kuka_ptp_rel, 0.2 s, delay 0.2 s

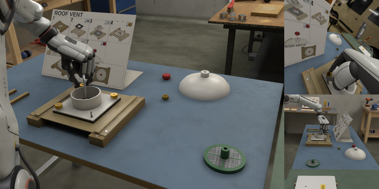R joints -39 34 78 -65 91 82, 638 289 81, 0 0 -100, 52 -86 0, 8, tips 22 45 177, 22 84 178, 9 64 89, -15 61 80, -31 59 73. Torso joints 416. Base. Camera -95 -347 526, 78 42 -47, 46 -89 -4

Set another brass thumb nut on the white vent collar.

PTP_REL {A1 0.00, A2 0.25, A3 0.24, A4 0.12, A5 -0.49, A6 0.50}
GRIP(0.0)
